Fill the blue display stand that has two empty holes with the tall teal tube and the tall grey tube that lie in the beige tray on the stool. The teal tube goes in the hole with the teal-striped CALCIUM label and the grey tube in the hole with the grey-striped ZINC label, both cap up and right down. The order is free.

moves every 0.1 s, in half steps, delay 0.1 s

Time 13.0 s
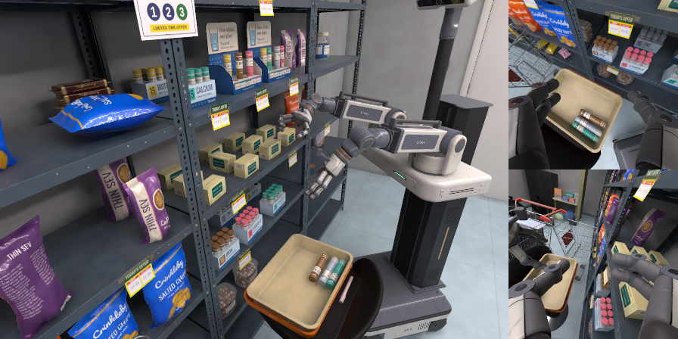C526 R529593531442525422419473552055t500460640i512532632m488532632e588584585 L544635475434575494507514599099t500560646i512444647m488444647e607593490

R496414499485522500500t500510494i500498499m500498499 L513558477501466487500t500497500i500504500m500504500
R499414504484522502500t500510499i500492497m500492497 L514558480501468487500t500497500i500504500m500504500
R502414505484522502500t500498502i500501500m500501500 L520558482501468487500t500496500i500504500m500504500
R505414509484524502500t500499496i500502500m500502500 L525560482501466487500t500496500i500505500m500505500
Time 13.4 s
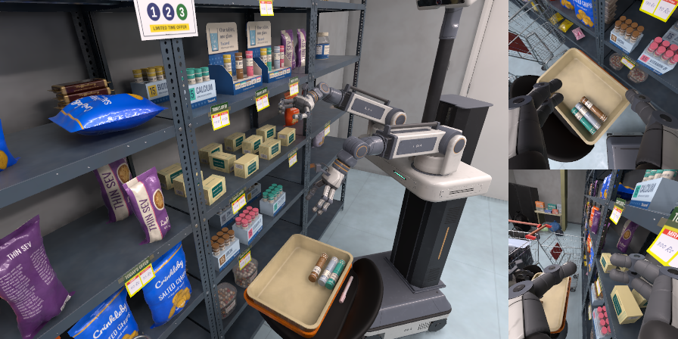C526 R528574531430516430429479567040t500470634i512527630m488527630e593574581 L548649470445581479483514598091t500556646i512448647m488448647e605601493

R506414511484524502500t500497496i500504501m500504501 L530560484499466487500t500496500i500505500m500505500
R506414511484524502500t500500496 L533560487499468487500t500496500i500505500m500505500
R503414510485522500500 L535560488501468487500i500505500m500505500
R497414507485522500500 L536560486501468487500t500496500i500505500m500505500
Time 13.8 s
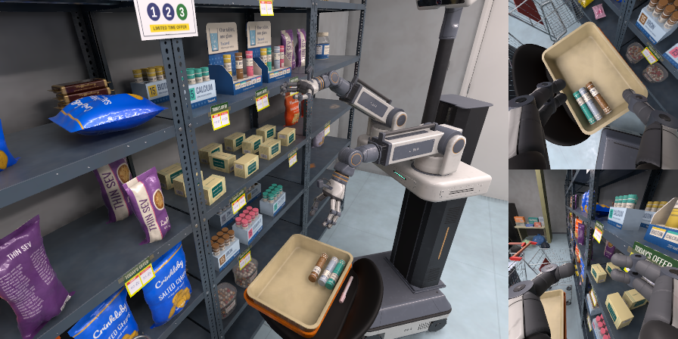C526 R528553534418508444443488581046t500468630i512531630m488531630e598563577 L556665466461586466459517590080t500551646i512454647m488455647e604610496

R492414510485522500500 L534558486501468487500t500496500i500505500m500505500
R492418510484520502500 L532558485501466487500t500496500i500505500m500505500
R494428510487518501500 L528560483501466487500t500496500i500505500m500505500
R494438509488516502500 L523560481500468489500t500496500i500505500m500505500
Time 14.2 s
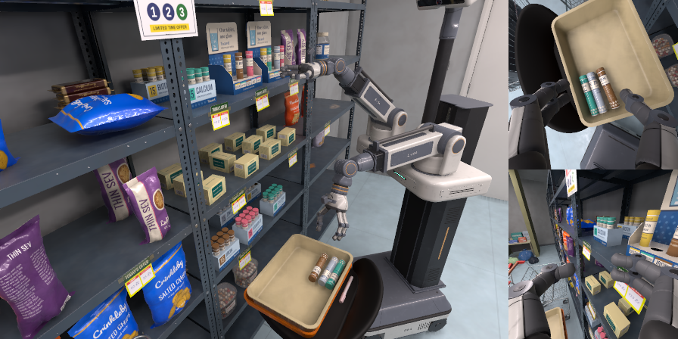C526 R527538535411503454454496589046t500468630i512531630m488531630e599552572 L562677463476588459442521579071t500547646i512459647m488459647e600619496

R494452509491514501500 L523558481501468487500t500496500i500505500m500505500
R497466507493510501500 L522556483501468487500t500496500i500505500m500505500
R500482506 L519552484500470489500t500496500i500505500m500505500
L519546486499474491500t500495500i500505500m500505500
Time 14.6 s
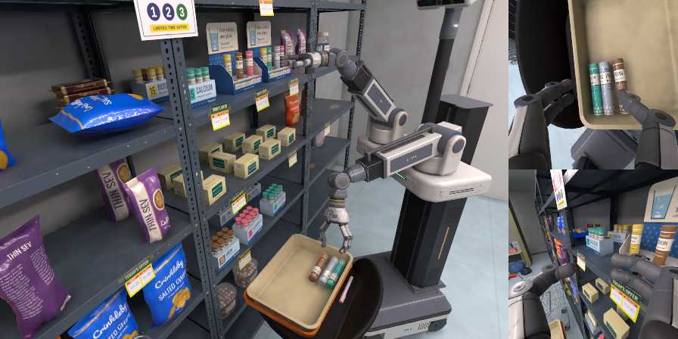C526 R525531537408500461461500592046t500468630i512531630m488531630e599547570 L567689459494590456427526563061t500543646i512465647m488465647e594629494

L515534489501480492500t500495500i500505500m500505500
L510524491500486494500t500495500i500505500m500505500
L506512496t500495500i500505500m500505500
L504502500500498500500t500495500i500505500m500505500
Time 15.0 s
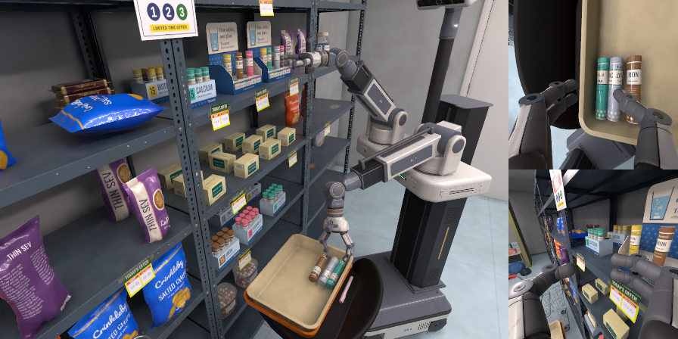C526 R525531537408500461461500592046t500468630i512531630m488531630e599547570 L569696456503590456422529555048t500536646i512471647m488471647e590634492

L502496501t500495500i500505500m500505500
Lt500494500i500505500m500505500
Lt500494500i500505500m500505500
Lt500494500i500505500m500505500
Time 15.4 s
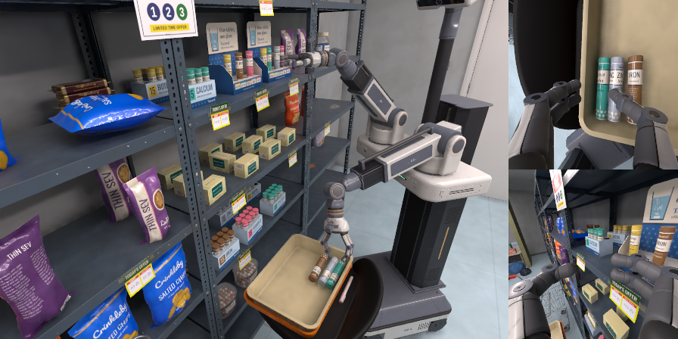C526 R525531537408500461461500592046t500468630i512531630m488531630e599547570 L569696456503590456421529555037t500531646i512476647m488476647e591634492

Lt500494500i500505500m500505500
Lt500494500i500505500m500505500
Lt500494500i500505500m500505500
Lt500494500i500505500m500505500
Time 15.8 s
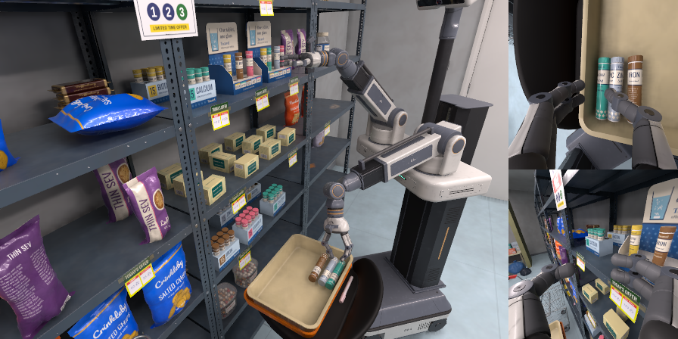C526 R525531537408500461461500592046t500468630i512531630m488531630e599547570 L569696456503590456422529555025t500524646i512482647m488482647e591633492

R503496503 Lt500494500i500506500m500506500
R503494503 L502496501t500494500i500506500m500506500
Lt500494500i500506500m500506500
R504496501 Lt500494500
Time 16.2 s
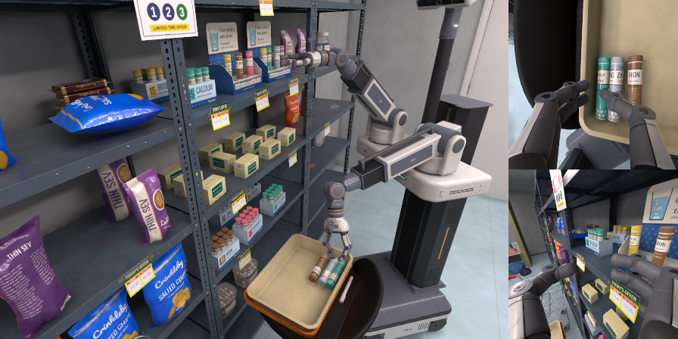C526 R525531537408500461461500592046t500468630i512531630m488531630e599546570 L569695456503590456422529555011t500516646i512488647m488488647e591633492

Lt500498499i500501499m500501499
Lt500494498i500505498m500505498
R502498501 L500508500t500497500i500501500m500501500
L498528499502498501500i500500501m500500501
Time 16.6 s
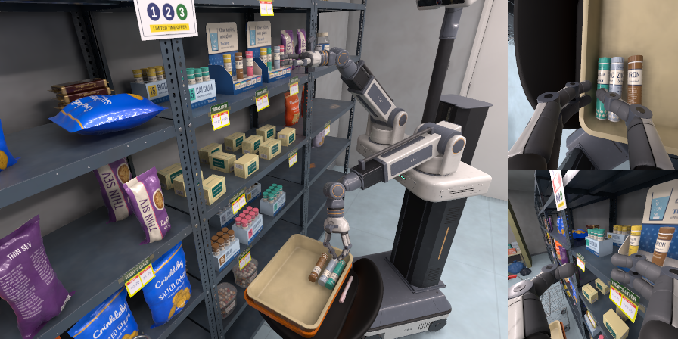C526 R526531537408500461461500592046t500468630i512531630m488531630e599546570 L569697456503590456421529555002t500511645i512492646m488492646e591634492

L494544498503498503500t500500501
L493554497503498503500i500499500m500499500
L496550500503500503500
L499538502
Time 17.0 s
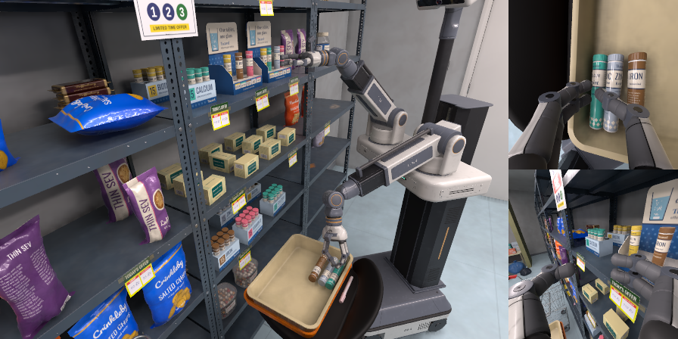C526 R526531537408500461461500592046t500468630i512531630m488531630e599546570 L568707456502591458420526554003t500511646i512490647m488491647e589643490

L500524500
L500516500
L500510500
L499506497
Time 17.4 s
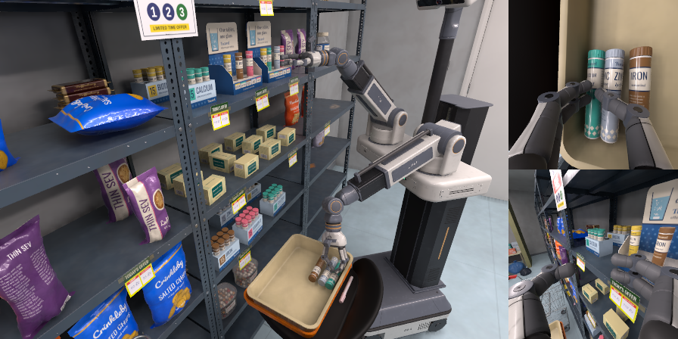C526 R526531537408500461461500592046t500468630i512531630m488531630e599546570 L568711456501591458420526555004t500511646i512490646m488489647e589646490

L493504486
L484504474m500502500
L475504460
L468502446
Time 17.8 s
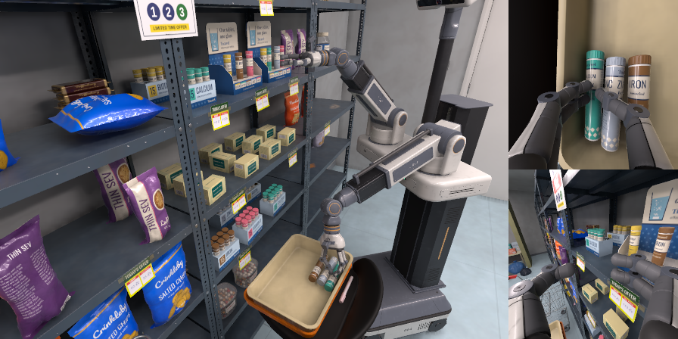C526 R526531537408500461461500592046t500468630i512531630m488531630e599546570 L564712451501591458420526555005t500511646i512490646m488488647e585647486

L461502437m500504499
L459502436
L461502437t500499499m500504499
L461502435m500505499
